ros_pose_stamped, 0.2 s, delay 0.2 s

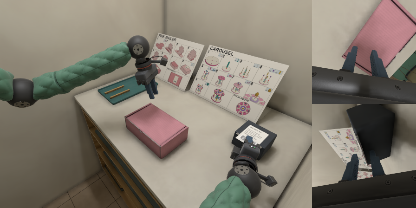R 965 -224 76, 90 40 -19, -21 0 -98, 26. L 802 150 177, 13 -24 -96, -88 -48 0, 30. Base. Camera 429 -380 589, 48 66 -58, 80 -60 -3
right_pose: {position: {x: 0.9653, y: -0.2236, z: 0.0764}, orientation: {x: -0.629, y: 0.446, z: -0.323, w: 0.548}}
right_gripper: {position: 0.0257}
left_pose: {position: {x: 0.8022, y: 0.1505, z: 0.1768}, orientation: {x: 0.852, y: -0.504, z: 0.120, w: 0.070}}
left_gripper: {position: 0.0298}
base: {forward: 0.0000, left: 0.0000, turn_left: 0.000}

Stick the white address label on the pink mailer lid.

right_pose: {position: {x: 0.9653, y: -0.2232, z: 0.0771}, orientation: {x: -0.629, y: 0.446, z: -0.323, w: 0.548}}
right_gripper: {position: 0.0000}
left_pose: {position: {x: 0.8020, y: 0.1503, z: 0.1769}, orientation: {x: 0.852, y: -0.504, z: 0.120, w: 0.070}}
base: {forward: -0.0001, left: 0.0000, turn_left: 0.000}
